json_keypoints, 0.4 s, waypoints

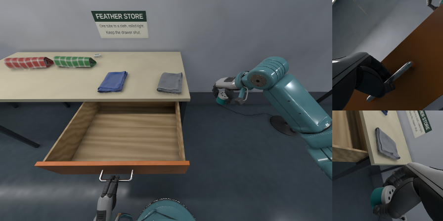R 580 -262 912, 16 -26 -95, 85 53 -1, 44, tips 15 13 125, 22 71 126, 4 74 126. L 275 223 688, 91 1 -41, -41 0 -91, 1, tips 15 -42 123, 22 -58 125, 4 -59 125. Base. Head 0 49. Camera 186 0 1268, 66 0 -75, 0 -100 0
{"right": {"points": [560.5, -230.7, 1026.5, 552.5, -279.2, 912.5, 606.7, -245.0, 912.1], "thumb": [15.5, 13.3, 124.5], "index": [21.5, 70.8, 125.5], "middle": [3.9, 73.8, 125.7]}, "left": {"points": [165.7, 221.7, 737.0, 270.7, 222.9, 677.9, 279.4, 222.9, 697.2], "thumb": [14.9, -42.2, 122.9], "index": [21.7, -58.1, 125.3], "middle": [4.0, -58.8, 124.8]}, "base": [0.0, 0.0, 0.000], "head": [0.002, 0.851]}

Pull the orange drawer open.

{"right": {"points": [559.1, -230.7, 1027.6, 557.7, -275.2, 913.5, 599.2, -249.0, 913.3], "thumb": [16.3, 30.8, 122.5], "index": [21.0, 61.9, 123.2], "middle": [3.9, 65.5, 123.5]}, "left": {"points": [164.5, 221.8, 736.6, 270.0, 222.9, 678.5, 278.1, 222.9, 696.8], "thumb": [19.1, -69.1, 108.8], "index": [19.5, -37.6, 116.2], "middle": [4.7, -49.4, 120.3]}}
